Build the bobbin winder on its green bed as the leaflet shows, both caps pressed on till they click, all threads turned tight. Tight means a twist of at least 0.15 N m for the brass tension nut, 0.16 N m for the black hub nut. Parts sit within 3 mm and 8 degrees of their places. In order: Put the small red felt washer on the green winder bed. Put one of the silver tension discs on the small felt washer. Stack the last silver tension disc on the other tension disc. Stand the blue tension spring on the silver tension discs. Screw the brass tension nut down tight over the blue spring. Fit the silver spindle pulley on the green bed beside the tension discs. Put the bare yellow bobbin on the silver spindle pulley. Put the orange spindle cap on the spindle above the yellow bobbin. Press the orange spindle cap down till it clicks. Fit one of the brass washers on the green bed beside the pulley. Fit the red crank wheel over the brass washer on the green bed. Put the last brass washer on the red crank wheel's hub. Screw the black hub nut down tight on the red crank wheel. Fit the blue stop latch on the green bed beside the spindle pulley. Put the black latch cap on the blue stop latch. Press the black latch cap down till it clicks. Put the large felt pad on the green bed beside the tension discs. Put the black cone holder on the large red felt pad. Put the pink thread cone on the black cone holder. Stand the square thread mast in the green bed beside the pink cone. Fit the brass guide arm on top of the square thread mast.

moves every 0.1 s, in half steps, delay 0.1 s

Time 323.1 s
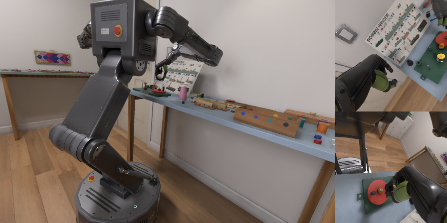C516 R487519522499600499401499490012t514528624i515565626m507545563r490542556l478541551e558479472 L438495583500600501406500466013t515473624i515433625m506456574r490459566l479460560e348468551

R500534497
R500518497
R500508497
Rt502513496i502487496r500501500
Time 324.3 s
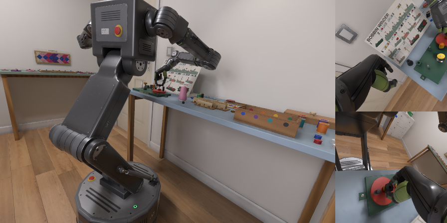C516 R486528522499600496401499489012t515528624i515565625m507545563r490543556l478541551e557483471 L438495583500600501406500466013t515473624i515433625m506456574r490459566l479460560e347468551

hold
R499502498
R499504498
R500508497
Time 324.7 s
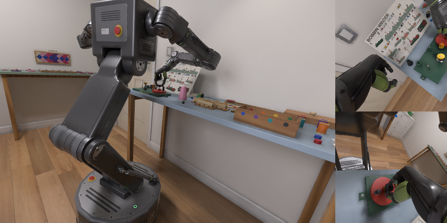C516 R486528522499600496401499489012t515528624i515565625m507545563r490543556l478541551e556484471 L438495583500600501406500466013t515473624i515433625m506456574r490459566l479460560e347468551

R502508496
R502508496
R500506497
R500498497
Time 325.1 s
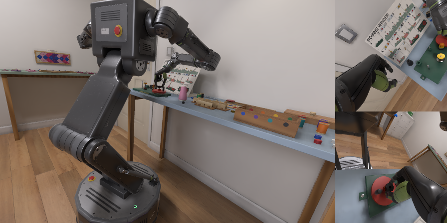C516 R486530522499600496401499489012t515528624i515565625m507545563r490543556l478541551e556485471 L438495583500600500406500466013t515473624i515433625m506456574r490459566l479460560e347468551

hold
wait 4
R502498496500528497500
R502498496500556497500t502515496i503485495
R502498496502564499500t502516496i503484495
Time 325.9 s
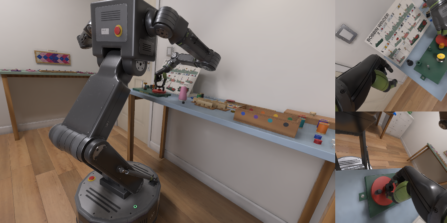C516 R486530522500600496400500497012t514528624i515565625m507545563r490543556l478541551e557485469 L438495583500600500406500466013t515473624i515433625m506456574r490459566l479460560e347468551

R502498496502562499500
R500498497500540500500
hold
hold
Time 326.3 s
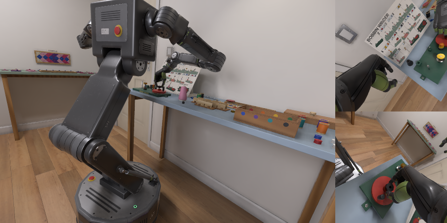C516 R486530522499600496407501537012t513528624i516565625m507545563r490543556l478541551e560485461 L438495583500600501406500466013t515473624i515433625m506456574r490459566l479460560e347468551

hold
R500492497504500499500t502508498i500492498
R500488497508494497500t499500500i500500501
R502488499506466498500t500498500i500502500
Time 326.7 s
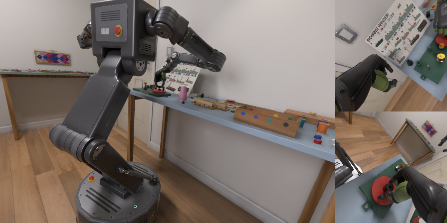C516 R486530522499600497407500538012t513528624i516566625m507545563r490543556l478541551e560485461 L438495583500600500406500466013t515473624i515433625m506456574r490459566l479460560e347468551

R502492499503436500500t500496500i501503500
R500496500500424500500
R499500498499420498500
R500498497499418498500t500498500m500500501
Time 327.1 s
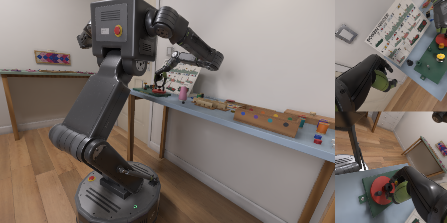C516 R486529522500600500400500499018t513525624i516570626m507545563r490543556l478541551e558484468 L438495583500600501406500466013t515473624i515433625m506456574r490459566l479460560e347468551

R500498497500424500500t501499500i499500499m500499505r500498503l500499504
R502498499500454500500i499501499m500500506r500499503l500499503
R500498497t501500500i499501500m500500506r500498506l501498505
R500498497500498500500t501499500m500500506r500500504l500500503
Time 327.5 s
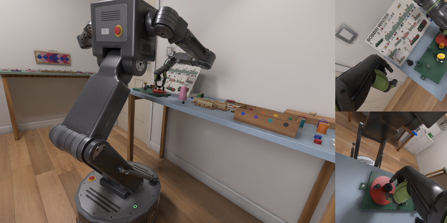C516 R486529523500600500413500450018t514523624i515570625m507544567r490542558l478541553e552483479 L438495583500600500406500466013t515473624i515433625m506456574r490459566l479460560e347468551

Rm500500502r500500504l500500503
Rm500500502r500500502l500500503
R505500496t501501501m500500502r500500502l501500502
R528504487498500501500r500500502e514496482
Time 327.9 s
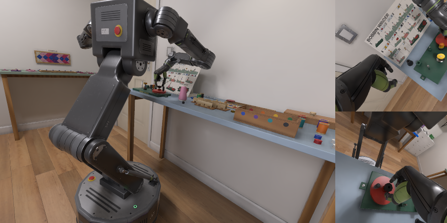C516 R486529522500600500414500449020t514523624i515571626m507544572r490541563l478540558e551483479 L438495583500600501406500466013t515473624i515433625m506456574r490459566l479460560e347468551

R547508483l501500501e522494472
R528506502r500499501e507496493
R496502525t500500499i500496499r500499501l500499501e485500523
R481500538e475498538
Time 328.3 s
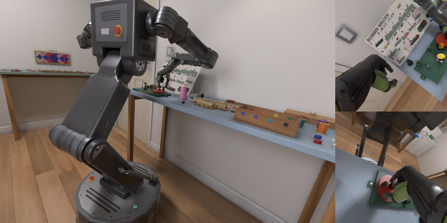C516 R492530521499600499414499449020t515524625i515574626m507544574r490541565l479540559e554482476 L438495583500600501406500466013t515473624i515433625m506456574r490459566l479460560e347468551

R472498540i499493499
R452498520i499486498
R437500489i500486498
R463500465501500502500i500495499
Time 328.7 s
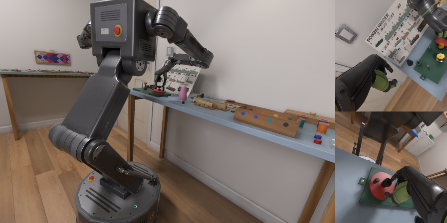C516 R485530527499600499414499449019t515524624i515571625m507544574r490540566l479539560e549483483 L438495583500600500406500466013t515473624i515433625m506456574r490459566l479460560e348468551

R504496455i500502501
R523496456i500504501
R529498462
R549498482t512509500
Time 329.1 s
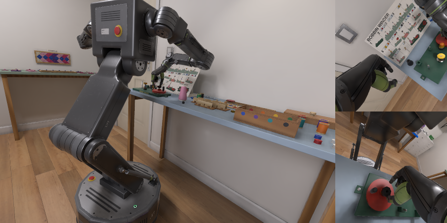C516 R483530520499600500414499449026t504516624i516569625m507544574r490540566l479539560e551484479 L438495583500600500406500466013t515473624i515433625m506456574r490459566l479460560e347468551

R561498510t511512500
R537498530t504505500
R497500537t499500500
R478498538i499500500
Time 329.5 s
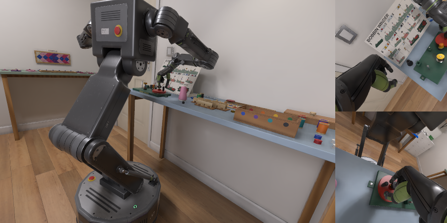C516 R493530521498600499414498449017t518525624i516570625m507544574r490540566l479539560e554483476 L438494583500600501406500466013t515473624i515433625m506456574r490459566l479460560e347468551

R471498541t498498500i498498500
R451500521i498490499e480496530
R437500489i499488498e485504516
R464498464i499495499e501508494
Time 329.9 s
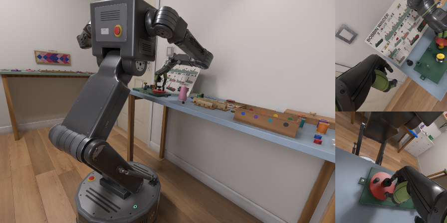C516 R485531527499600499414498449020t515523624i516573626m507544574r490540566l479539560e549483483 L438495583500600501406500466013t515473624i515433625m506456574r490459566l479460560e348468551

R504498455i499500500
R523498456
R529498462t508503501
R549498482t511509500i500501500
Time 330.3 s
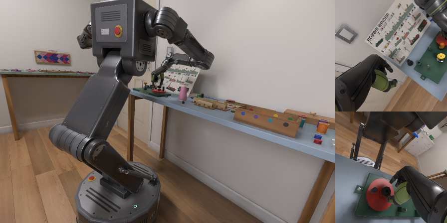C516 R483531520499600500414499449026t505516624i515569625m507544574r490540566l479539560e551484479 L438495583500600500406500466013t515473624i515433625m506456574r490459566l479460560e347468551

R563498509t510512499
R537498530t503505499
R495498538t499500500
R477498539
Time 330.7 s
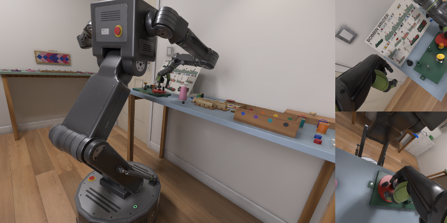C516 R493531521499600499414498449017t517525624i515571625m507544574r490540566l479539560e554483476 L438494583500600501406500466013t515473624i515433625m506456574r490459566l479460560e347468551

R472498540i498496500
R454500518i499489499
R439500487i500488499
R464498464t500499500i500496499e502502496
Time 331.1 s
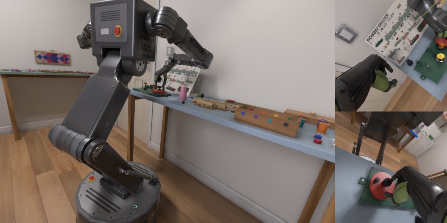C516 R485531527499600499414498449019t515524624i515572626m507544574r490540566l479539560e549484483 L438495583500600500406500466013t515473624i515433625m506456574r490459566l479460560e348468551

R503496456i500501500
R523498456
R529498462
R549498482t512509500
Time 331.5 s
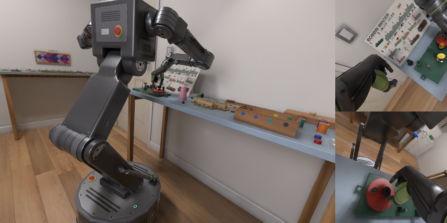C516 R483531520499600500414499449026t505515624i515570625m507544574r490540566l479539560e551484479 L438495583500600500406500466013t515473624i515433625m506456574r490459566l479460560e347468551

R562498507t510512500
R537498530t503505500
R498500538t499500500
R478500538
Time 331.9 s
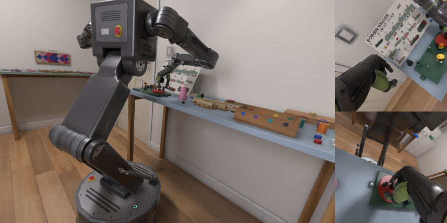C516 R493531521498600499414498449017t518525624i516570625m507544574r490540566l479539560e554483476 L438494583500600501406500466013t515473624i515433625m506456574r490459566l479460560e347468551

R475498538t498498500
R478500511i497489499
R484500477i499487499
R493498470i500490499
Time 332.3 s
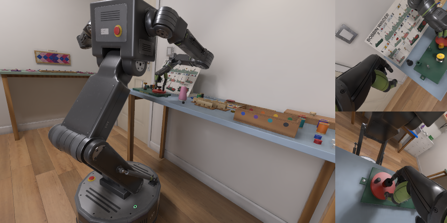C516 R487531526499600499414498449021t515523624i515575626m507544574r490540566l479539560e550483481 L438495583500600500406500466013t515473624i515433625m506456574r490459566l479460560e348468551

hold
hold
hold
hold
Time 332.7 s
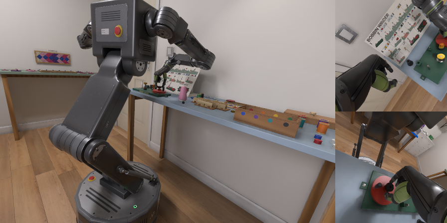C516 R487531522499600499414499449018t515523624i514569625m507544574r490540566l479539560e551484479 L438495583500600501406500466013t515473624i515433625m506456574r490459566l479460560e348468551

Ri501498499
R505498496
R528498487
R547498483i500498499e523488474
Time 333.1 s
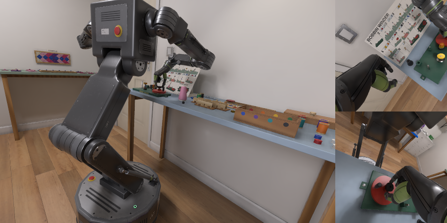C516 R487531522499600499414499449018t515523624i515569625m507544574r490540566l479539560e551484479 L438495583500600500406500466013t515473624i515433625m506456574r490459566l479460560e348468551

R528498504
R497498527
R479498540i500495500
R470496544
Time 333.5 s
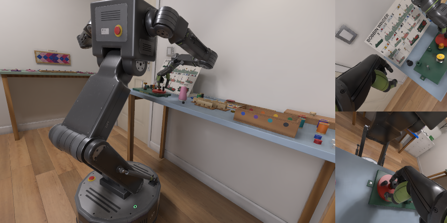C516 R492531522499600498414498448020t515523624i517572625m507544574r490540566l479539560e553483478 L439494582500600501406500466013t515473624i515433625m506456574r490459566l479460560e348468551

R447498526
R438500493i499485498
R464500467i500496499
R504498455i500502500
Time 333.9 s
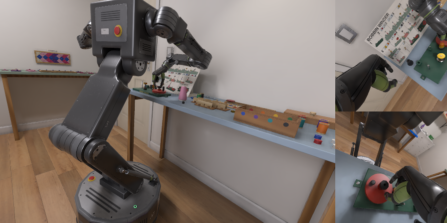C516 R481531526499600499414498449017t515523624i515567625m507544574r490540566l479539560e548484484 L438495584500600500406500466013t515473624i515433625m506456574r490459566l479460560e348468551

R522498455i500504501
R529498462i500504501
R549498482t511509500
R563498509t511512500e517484485
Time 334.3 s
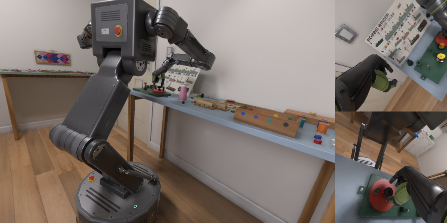C516 R484531520499600500414499449027t505514624i515569625m507544574r490540566l479539560e552484477 L438495583500600501406500466013t515473624i515433625m506456574r490459566l479460560e347468551

R537498530t504505500e501486509
R497500540t499500500e482494533
R477500539
R471498538i497496499
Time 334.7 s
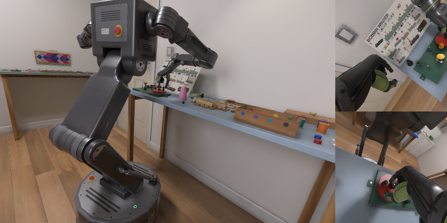C516 R492531521499600498414498449017t518525624i517571626m507544574r490540566l479539560e553482478 L438495583500600501406500466013t515473624i515433625m506456574r490459566l479460560e348468551

R453500517i497488498
R439500487i499488498
R463498465i500496499
R503498456i500501500
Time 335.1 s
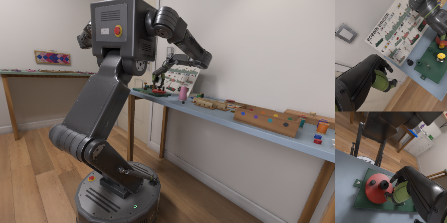C516 R481531526499600499414498449018t515524624i515569625m507544574r490540566l479539560e548484484 L438495584500600500406500466013t515473624i515433625m506456574r490459566l479460560e348468551

R523498456i500502501
R529498462t508503501
R549498482t511508500
R562500507t512512500
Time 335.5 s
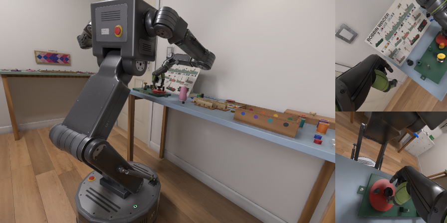C516 R484531519499600500414499449028t507514625i515570625m507544574r490540566l479539560e552484478 L438495583500600500406500466013t515473624i515433625m506456574r490459566l479460560e347468551

R538498529t504505499
R498498538t500501500
R478498541t498498500
R471498541i499496499
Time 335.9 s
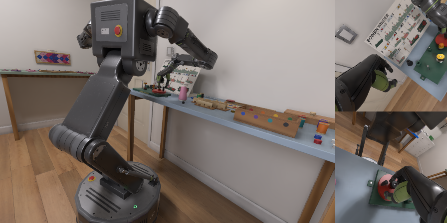C516 R492531522499600498414498448019t517525624i517574626m507544574r490540566l479539560e553483477 L439494583500600501406500466013t515473624i515433625m506456574r490459566l479460560e348468551

R452500520i499488498e478498528
R439500487i499488498
R464498464i499497500
R503496453i500501501
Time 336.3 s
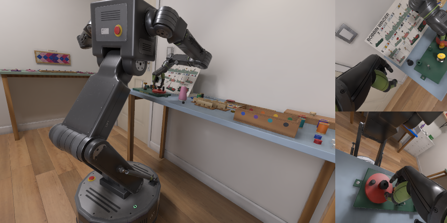C516 R481531526499600499414498449018t516523624i515569625m507544574r490540566l479539560e548484484 L438495584500600500406500466013t515473624i515433625m506456574r490459566l479460560e348468551

R523496456t501501500
R529498462t508504500i500501500
R549498482t512510500
R563498509t511512500
